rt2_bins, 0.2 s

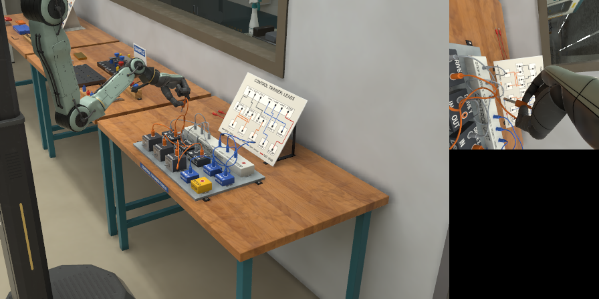R 625 76 226, 36 -58 -74, 90 41 12, 1, tips 23 40 129, 25 67 131, 8 55 76, -14 52 67. Base. Camera -389 -1844 1078, 48 76 -44, 85 -53 1

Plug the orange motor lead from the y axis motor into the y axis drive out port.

0 128 117 122 103 126 137 255 128 128 128 128 128 128 128 128 128 128 128 128 128 128 128
